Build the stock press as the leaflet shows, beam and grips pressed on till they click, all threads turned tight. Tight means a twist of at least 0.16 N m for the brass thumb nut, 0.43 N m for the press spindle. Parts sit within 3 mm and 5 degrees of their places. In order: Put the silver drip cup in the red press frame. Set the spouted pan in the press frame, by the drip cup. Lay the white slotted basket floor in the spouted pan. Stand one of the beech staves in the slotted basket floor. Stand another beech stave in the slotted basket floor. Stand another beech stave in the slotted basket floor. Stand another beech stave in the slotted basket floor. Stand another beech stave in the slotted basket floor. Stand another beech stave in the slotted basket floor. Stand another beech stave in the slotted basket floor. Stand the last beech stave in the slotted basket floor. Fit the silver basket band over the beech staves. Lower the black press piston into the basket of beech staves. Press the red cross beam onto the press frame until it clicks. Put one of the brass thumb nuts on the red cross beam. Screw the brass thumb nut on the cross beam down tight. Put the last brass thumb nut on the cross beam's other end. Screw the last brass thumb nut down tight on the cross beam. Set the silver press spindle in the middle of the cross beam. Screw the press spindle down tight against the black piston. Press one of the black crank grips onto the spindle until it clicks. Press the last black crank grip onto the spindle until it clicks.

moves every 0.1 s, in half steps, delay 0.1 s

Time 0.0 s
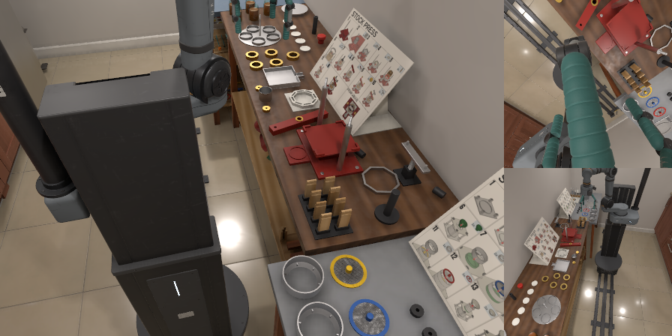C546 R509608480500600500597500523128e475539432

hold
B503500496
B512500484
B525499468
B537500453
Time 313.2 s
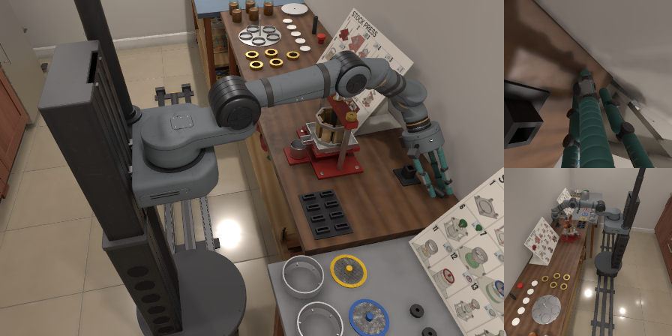C546 R638706426540577451591465521037e559621445

R503502497
R504500498500500500500
hold
hold
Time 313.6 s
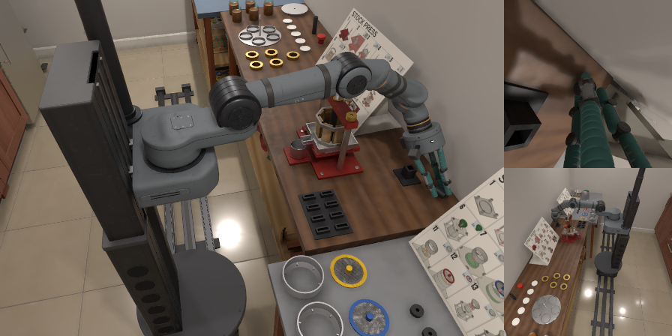C546 R639706425540578451592466520027e559622445

hold
hold
R500498500
R500486500
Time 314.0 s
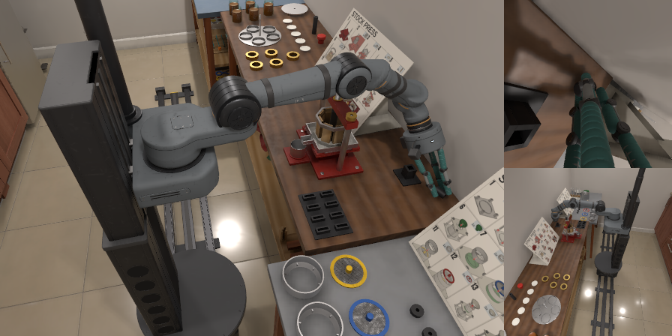C546 R639706425540578451592466520026e559622445

R500470500
R497444500
R497420500502500501500
R493400502503502503500
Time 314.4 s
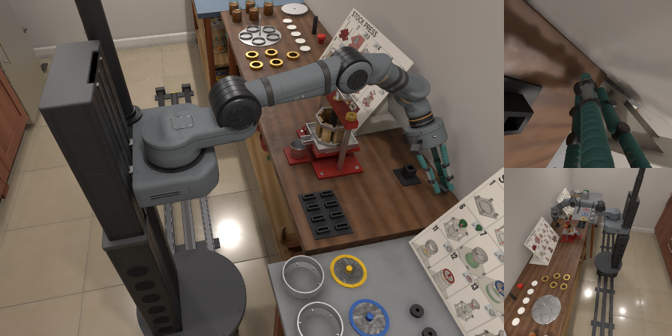C546 R639699425540577451591465521026e558616445

R490392502504502501500
R486392504506502502500
R483392504510502503500
R478392508515502504500
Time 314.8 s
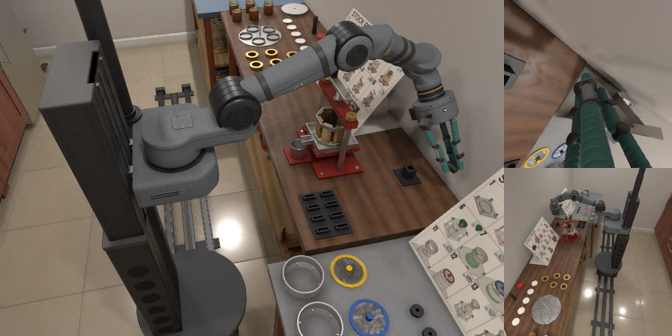C546 R637677426540580454592465519026e554600443

R470394511516504506500
R460398516522504508500
R454406521528504510500
R447418523532506511500
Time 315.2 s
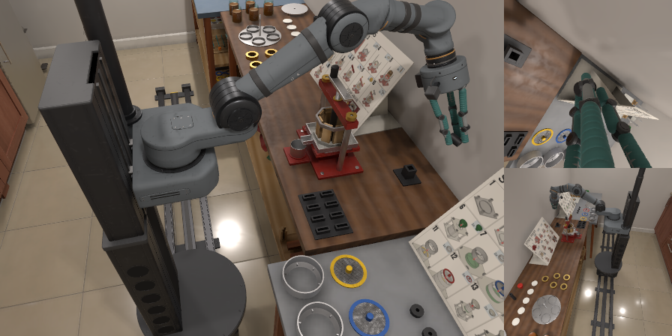C546 R631654429536586464593467513026e548587439

R441432524537508512500
R439448527538506514500
R437462528537506515500
R437474528537506515500
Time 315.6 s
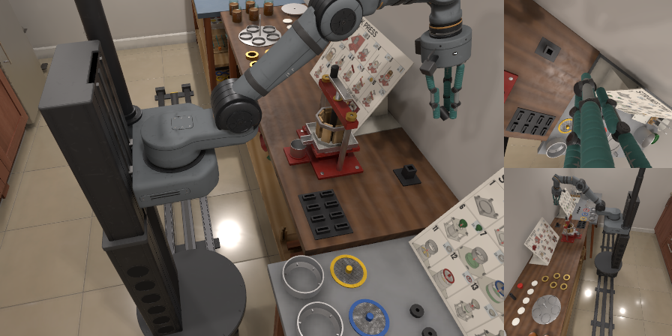C546 R618639434527595486596472501026e541577431

R437484528537508515500
R437492528537508518500
R437496528537506518500
R439500527537506518500
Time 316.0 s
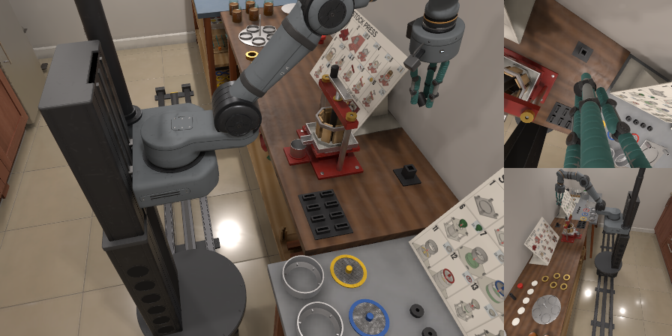C546 R605634440517598511598484490026e535570424

R437502526537506518500
R437502528536506519500
R437502528534506518500
R437502528533506520500
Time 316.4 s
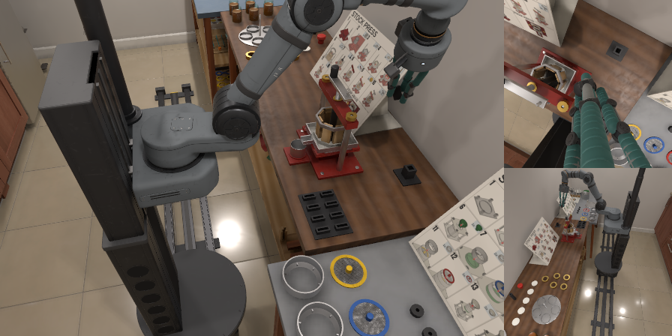C546 R592634446506593536599500484026e528565417

R439502527535506521500
R439504527535504521500
R440506525535504521500
R440508525535504521500
